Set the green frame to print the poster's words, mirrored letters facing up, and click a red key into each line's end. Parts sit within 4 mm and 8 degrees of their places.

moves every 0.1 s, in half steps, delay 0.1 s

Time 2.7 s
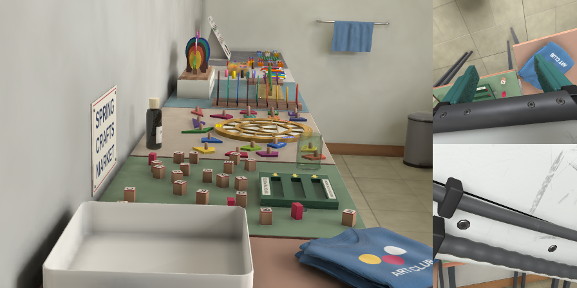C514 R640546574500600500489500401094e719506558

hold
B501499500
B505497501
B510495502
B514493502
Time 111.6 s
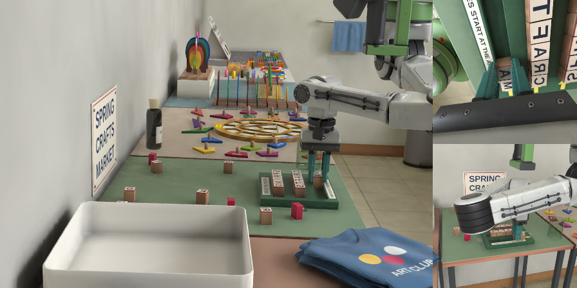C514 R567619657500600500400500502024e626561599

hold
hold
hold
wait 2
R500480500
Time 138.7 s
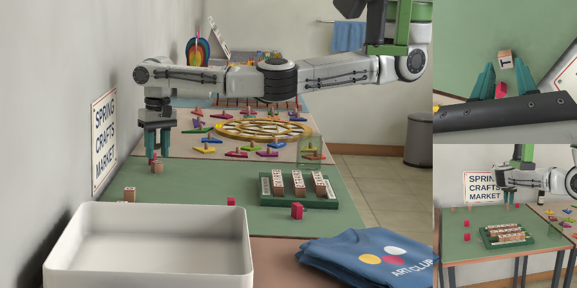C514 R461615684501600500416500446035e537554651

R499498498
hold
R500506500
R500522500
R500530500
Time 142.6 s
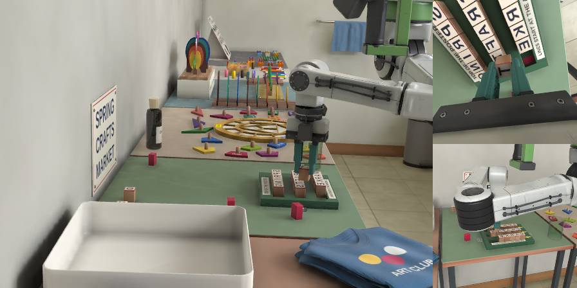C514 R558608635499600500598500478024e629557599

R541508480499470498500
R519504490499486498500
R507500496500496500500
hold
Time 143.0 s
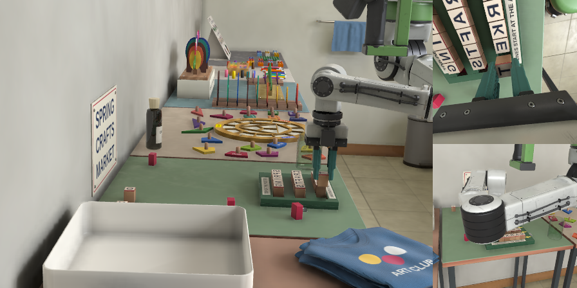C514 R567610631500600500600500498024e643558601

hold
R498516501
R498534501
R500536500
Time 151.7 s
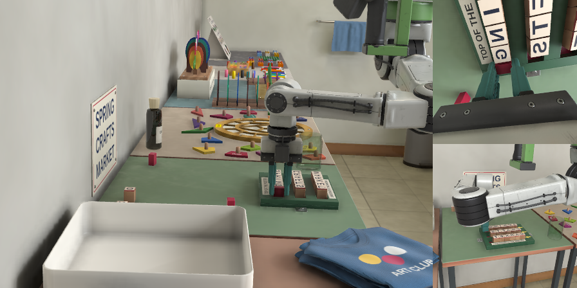C514 R540619626500600500600500497024e618559599

R501498502
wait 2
R500498500500500500511
R500500500
hold
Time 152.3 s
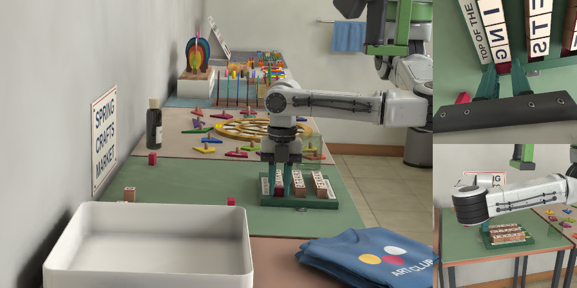C514 R540619626500600500600500497024e618558599

hold
hold
hold
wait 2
R500480500
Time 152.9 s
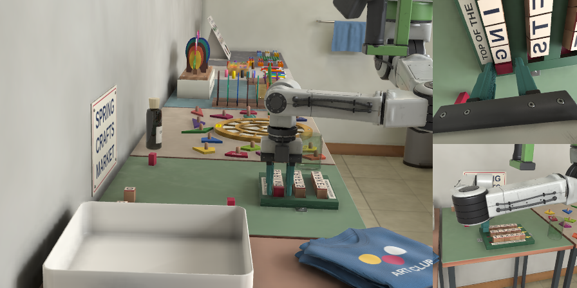C514 R540619626500600500600500497035e618558599

R500464500
R497464499500504500500
R494474497500510500500
R479484486500530500500
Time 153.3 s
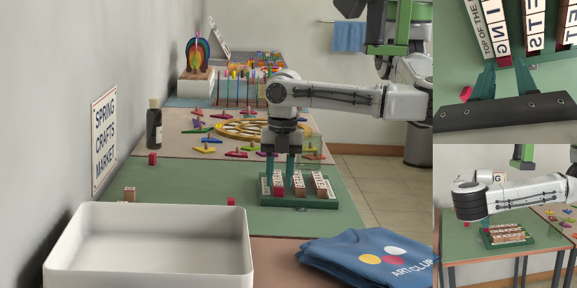C514 R540613626500600500600500495035e618556598

R463494477500554500500e470486500
R444498467500578500500e454486502
R433500461500594500500e448500505
R430504458500600500500e444516510
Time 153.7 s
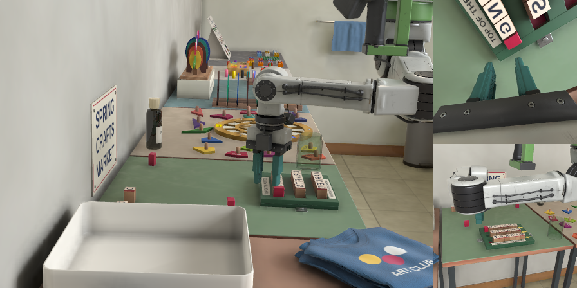C514 R531611620500600500588500453035e612553598

R432508457500600500500e443520512
R434510458498596501500e446514513
R438512461498590501500e446502513
R452510469498570501500e460494510
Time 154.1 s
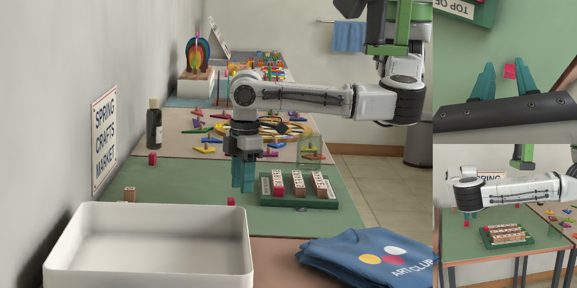C514 R516613611500600500536500407035e600556601

R467508481498546501500
R484502491500524500500
hold
R502500499
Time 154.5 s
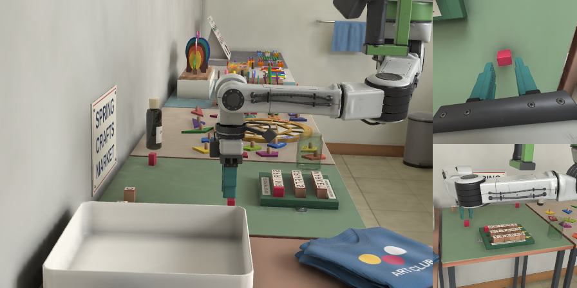C514 R510614608501600500507500400035e593555602

hold
hold
R500512500
R500526500
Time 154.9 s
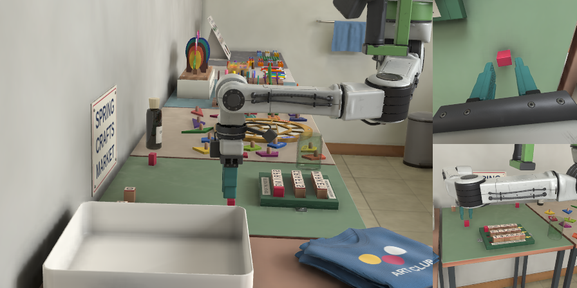C514 R510615608500600500507500400035e593555602

R500530500500502500500
R500524500
R501514502
hold
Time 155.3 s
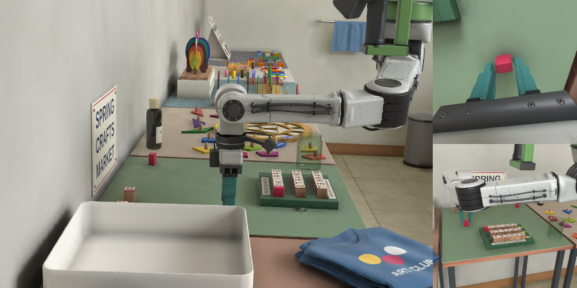C514 R510620608500600500506500400035e593558603

hold
R500498500500500500465
R500500500
hold
hold
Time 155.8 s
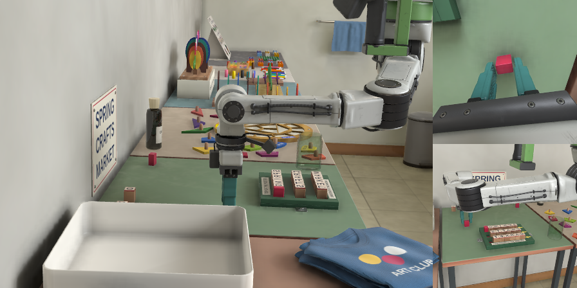C514 R510621608500600500506500400028e593559603

hold
hold
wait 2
R512474505500488500500
R528448510500472500500
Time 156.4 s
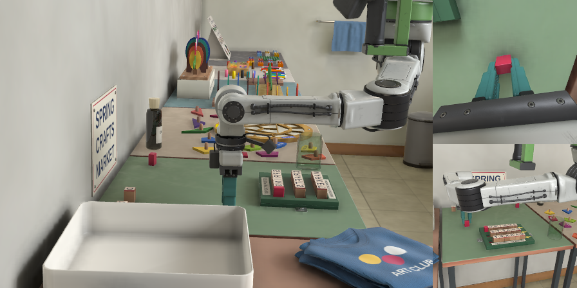C514 R511620608501600500507500400024e593559603

R551442518498450501500e550474482
R570454528500430500500e563482482
R584464534502418499500e576496484
R591474538502410499500e580508489
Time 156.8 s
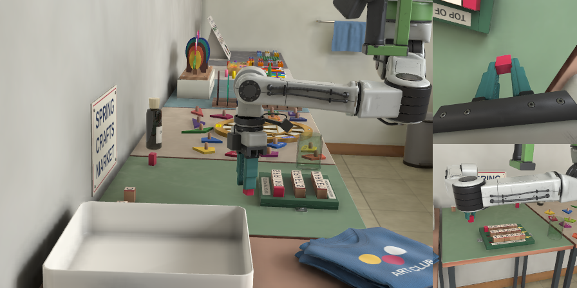C514 R522609612500600499546500411024e602555600

R594488540502408499500e580514493
R593500538502408499500e580518498
R588508537502412499500
R580512534502418499500
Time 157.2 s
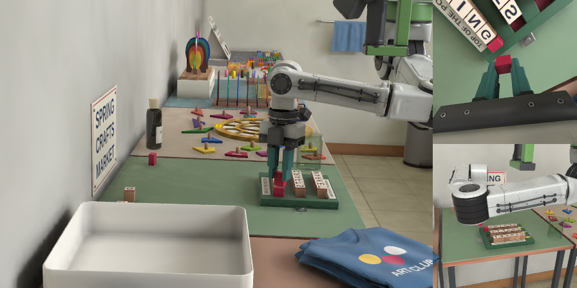C514 R542607620500600500591500459024e619557598

R560510527500438500500
R538508516500462500500
R517504507502482499500
hold
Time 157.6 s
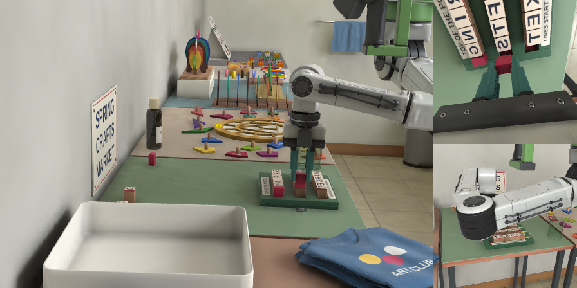C514 R553610625500600500600500496024e631562600

R501500502
hold
hold
R500510500
R499522503
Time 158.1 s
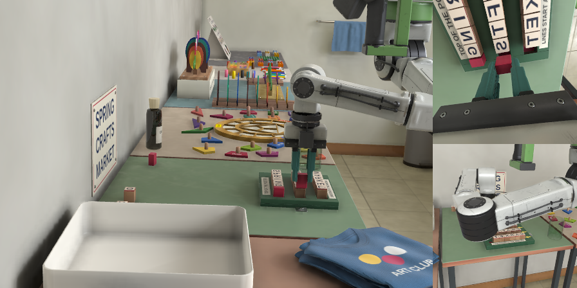C514 R553610625500600500600500498024e631563600

R500526504e499506503
R500522504e501504502
R501520502
R500518500
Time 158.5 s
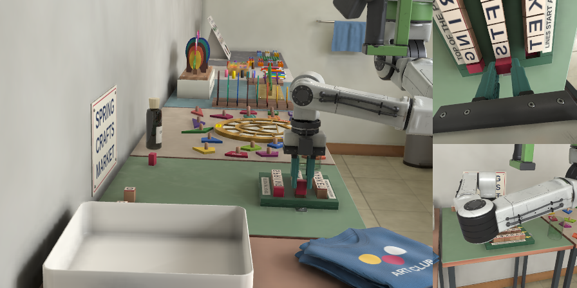C514 R553614626500600500600500498024e632564601

R500518500
R500516500
hold
R500502500500500500500
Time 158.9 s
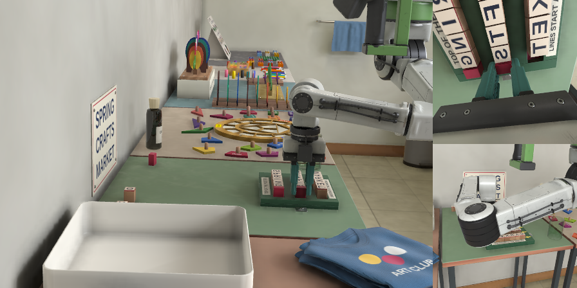C514 R553618626500600500600500498024e632567601

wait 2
R500508500
R500514500
R500518500
R501518502
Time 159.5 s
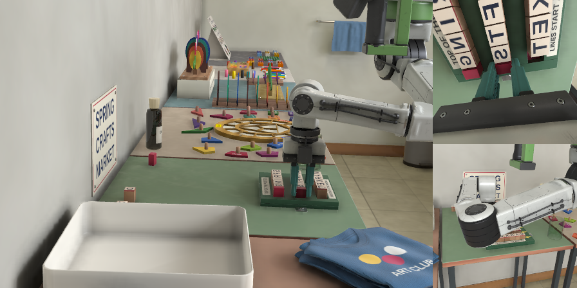C514 R553619626500600501600500497024e632567601

R501510502
R501500502
R501498502
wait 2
R500500500500500500511
hold
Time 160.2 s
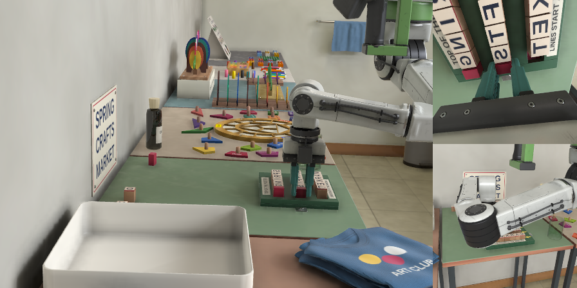C514 R553619626500600500600500497024e632567601

hold
hold
hold
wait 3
R501480502
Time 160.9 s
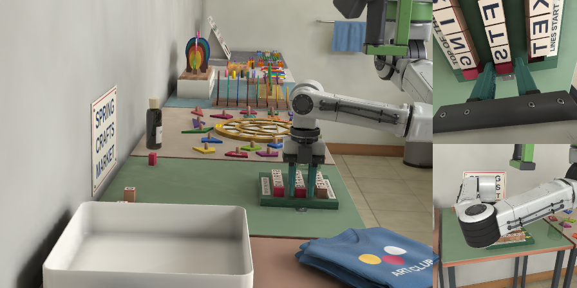C514 R553619626500600500600500497035e632567601

R501460502
R496458502500502500500
R490470507500506500500
R470482525500516500500e459482492
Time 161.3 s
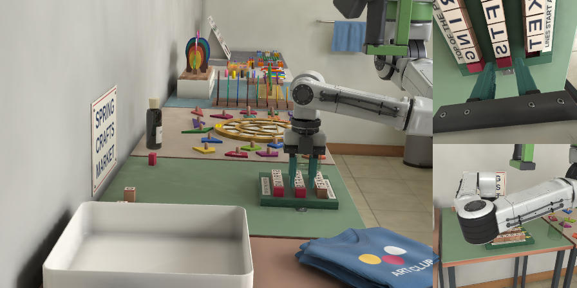C514 R553613626500600500600500497035e631564600

R449490544500526500500
R422496562500540500500
R407498575500548500500
R399500582500552500500e365488516
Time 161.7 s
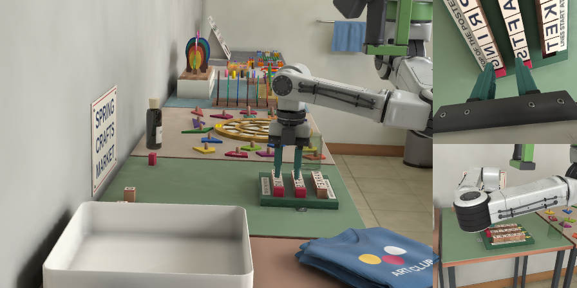C514 R543610634500600500598500478035e617562599

R400500584498554501500
R400500584498554501500
R400500584501552502500
R399498582501552502500e384486554
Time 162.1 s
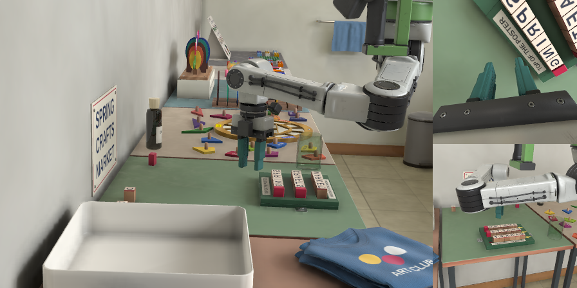C514 R521610652501600500582499443035e588559605

R399498582501552502500e386484563
R399500582500554500500e391484572
R399500582501554502500e398486580
R399500582499552503500e409486583
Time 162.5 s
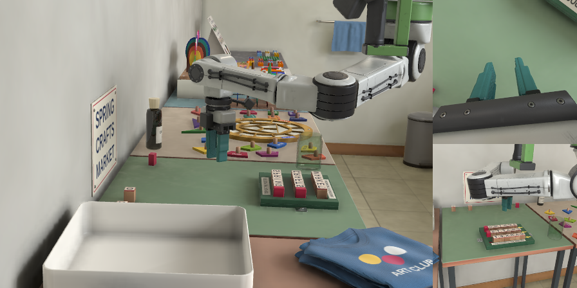C514 R500610669501600500554500416035e564557618

R400502581499552503500e412486593
R399506582501552502500e420488600
R400512579501552502500
R405516576499550503500
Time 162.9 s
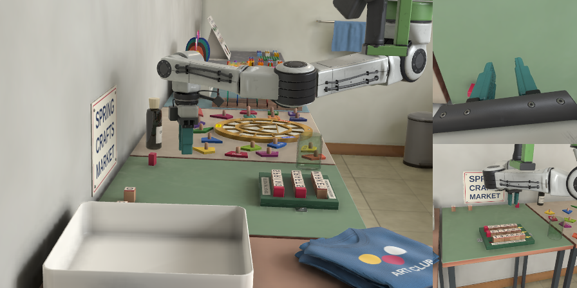C514 R478611687501600500518500402035e545554638

R413516570498546501500
R434514551500534500500
R459510529501522502500
R480506509
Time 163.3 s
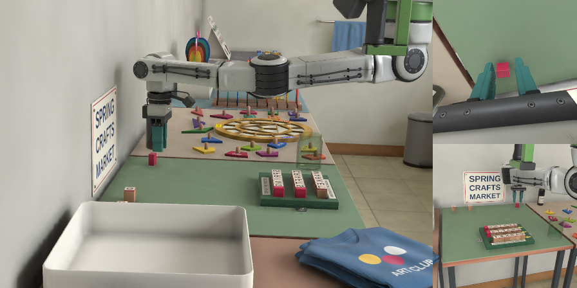C514 R461614702501600500486500401035e532553662

R492502502499502503500
hold
hold
R501498497500500500500
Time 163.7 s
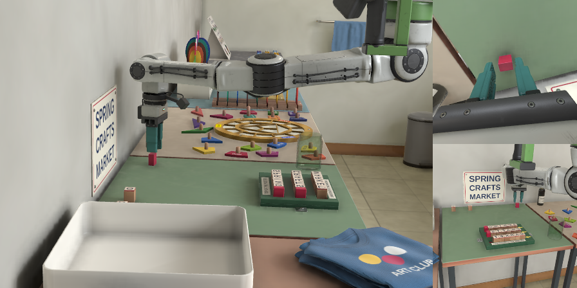C514 R458615703500600500481500402035e531553666

hold
hold
hold
R500512500
R500526500
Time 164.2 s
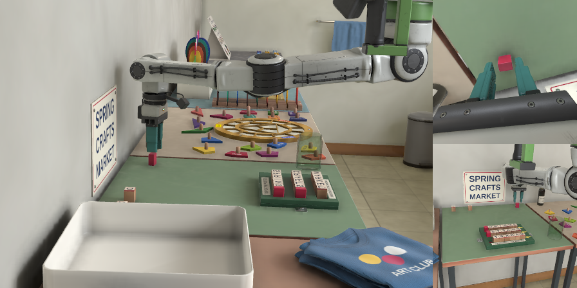C514 R458614703500600500481500402035e531553665

R501530502
R500524500
R500512500
hold
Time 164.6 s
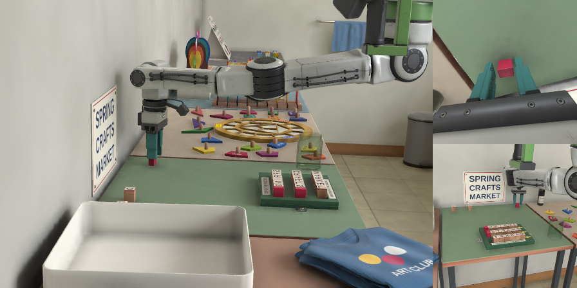C514 R458620703500600500481500402035e532556666

hold
R502500499500500500465
hold
R500502500
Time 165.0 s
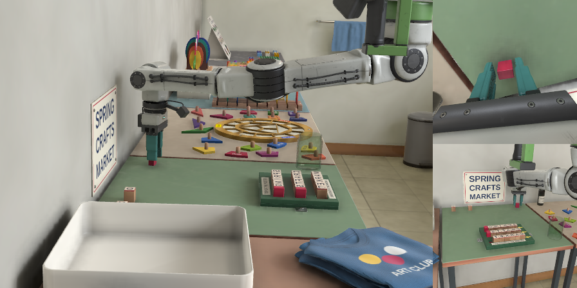C514 R458620703500600500481500402035e532556666

hold
hold
hold
hold
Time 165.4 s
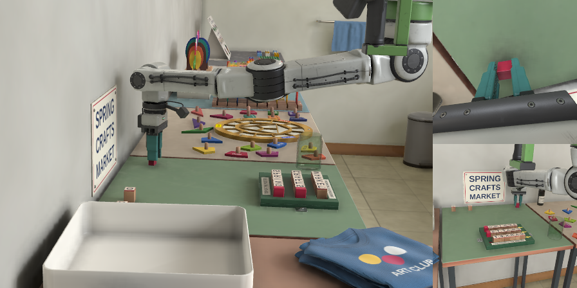C514 R458621703500600500481500402024e532557666

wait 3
R513472491500504500500
R530446479500510500500e514470445
R553440460500520500500
R575452446500528500500
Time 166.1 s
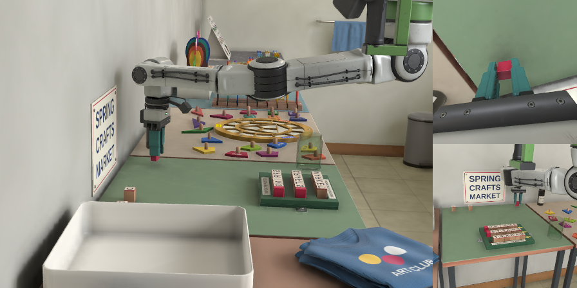C514 R461615701499600500478500402024e533554661

R589462434501534497500
R596468430501536497500
R601480430501538497500e570496399
R603490429499538498500
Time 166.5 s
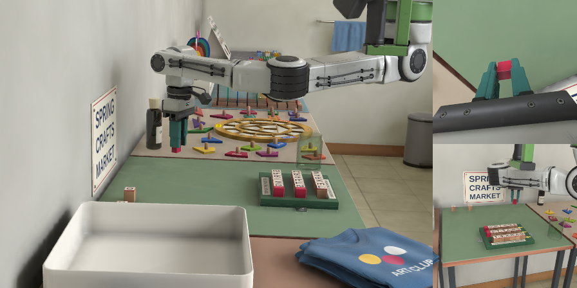C514 R478607688499600500456500410024e544552638

R600496428499538498500
R600498428501538497500
R600498428501538497500
R600500428499538498500
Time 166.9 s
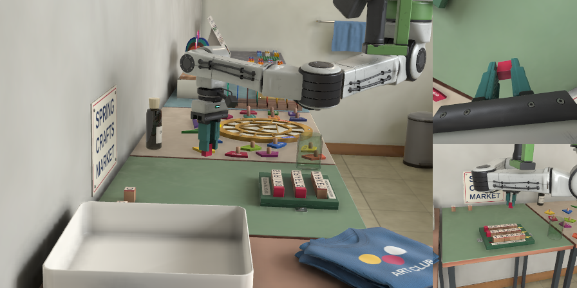C514 R499605673499600500434499425024e562552619

R600502428500538500500e607520438
R600500428502536499500e610524447
R600500428501536497500e614516454
R600500428499538498500e618502462
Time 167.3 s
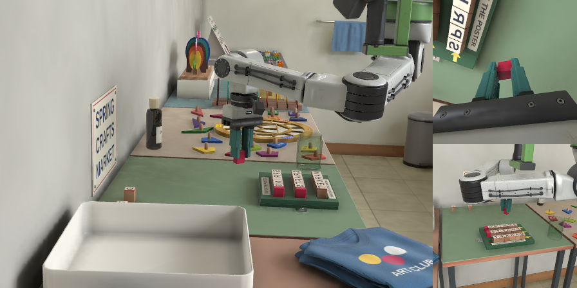C514 R520606658499600500416499446024e584556606

R600500428499538498500e626482464
R600502428500538500500e632480475
R600506428500536500500e636490486
R599510431502536499500e633496499
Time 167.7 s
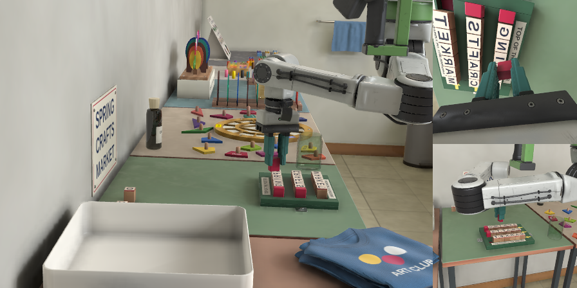C514 R541606643499600500404499471024e611554599

R594514434501536497500
R585514438499532498500
R562512455500524500500
R539508472500516500500
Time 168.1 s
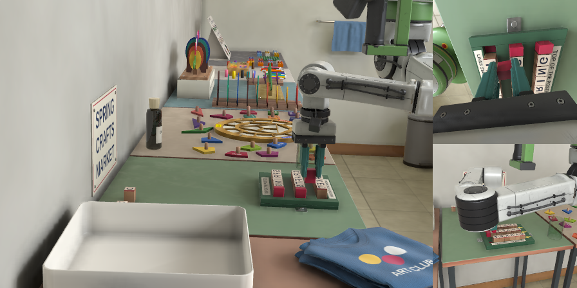C514 R561609629500600500400500495024e638554600

R518504488
hold
R500500500
hold
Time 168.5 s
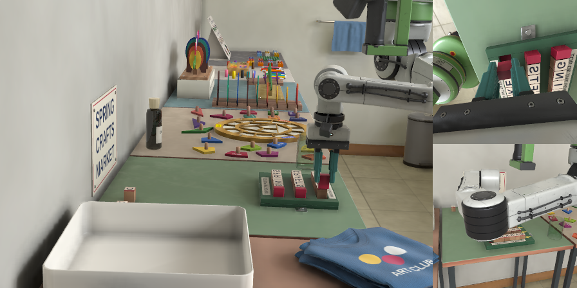C514 R566610625500600500400500503024e646555602

hold
R498510501
R498522501
R499526503
R502522504
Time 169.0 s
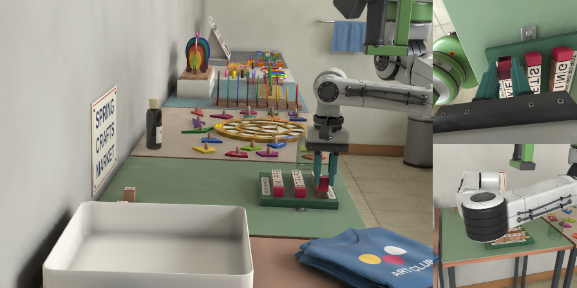C514 R566612625500600500400500502024e645556602

R501520502
R500518500
R500516500
R500514500
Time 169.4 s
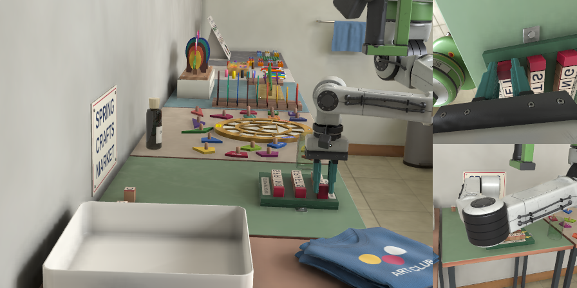C514 R566617625500600500400500502024e646559602

R500508500
hold
R500502500
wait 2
R500508500
R500512500
R500518500
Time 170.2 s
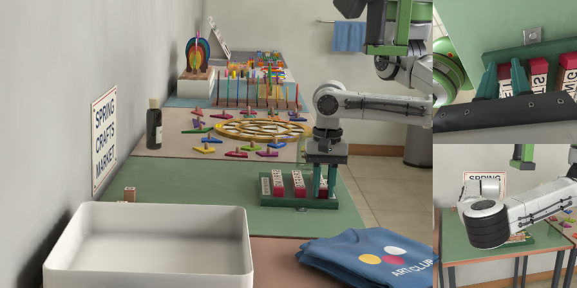C514 R566618625500600500400500502024e646560602

R500518500
R500510500
R500500500
R500498500
hold
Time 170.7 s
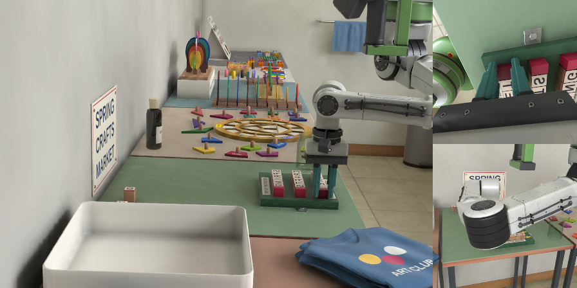C514 R566619625500600500400500502024e646560602

hold
hold
R500498500500500500511
R500500500
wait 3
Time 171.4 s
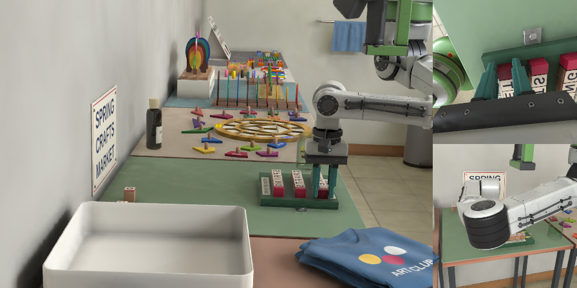C514 R566619625500600500400500502031e646560602

hold
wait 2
R501476502
R502452499500500500540
R510440490500500500540e510460497
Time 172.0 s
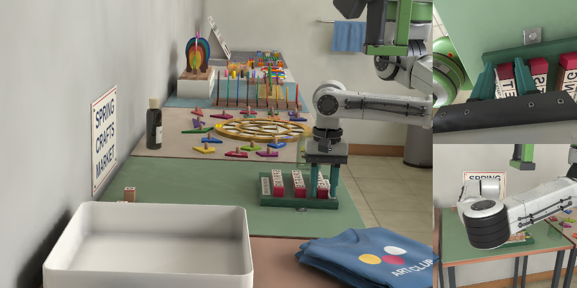C514 R566617625500600500400500502035e646559602

R525440480500500500540e531458504
R551444459500500500540e561464517
R571452441500500500540e584466530
R579464432500500500540
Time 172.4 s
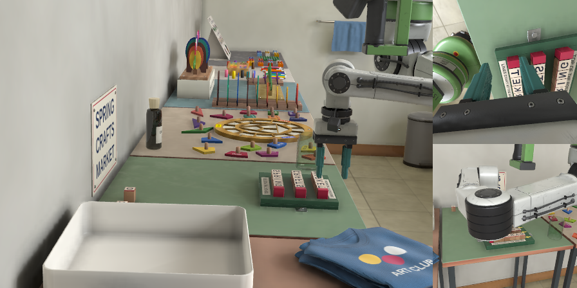C514 R572605621500600500400500503053e652551603

R577472436500500500533
R560482452
R538488468
R517496486
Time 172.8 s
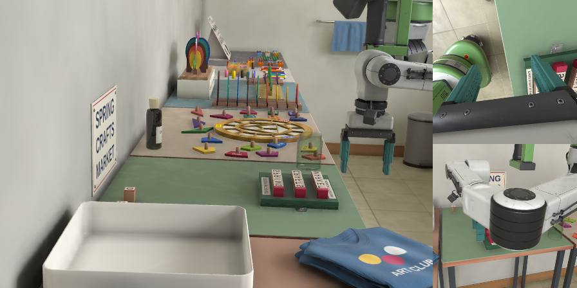C514 R587598608500600500400500502089e669548611

R504498495
R500500500
hold
hold
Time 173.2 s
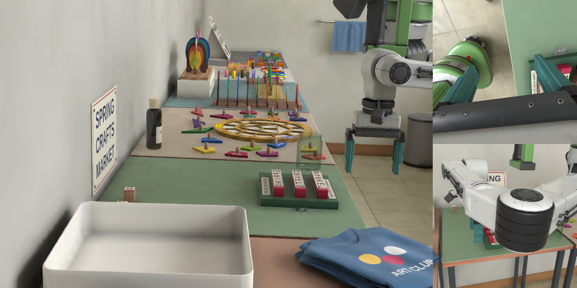C514 R589598606500600500400500503094e671547612

hold
hold
hold
hold
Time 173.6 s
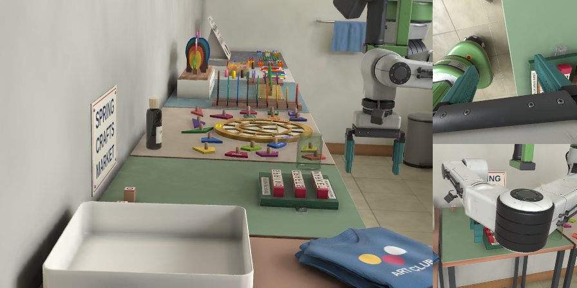C514 R589598606500600500400500503094e671547612

hold
hold
hold
hold
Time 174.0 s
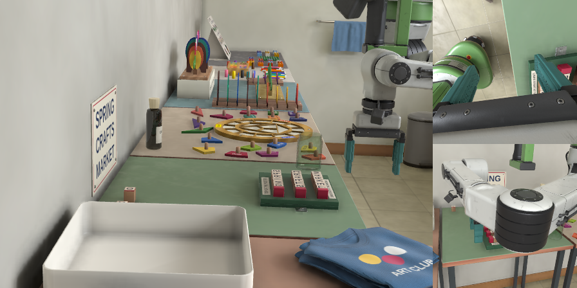C514 R589598606500600500400500503094e671547612

done
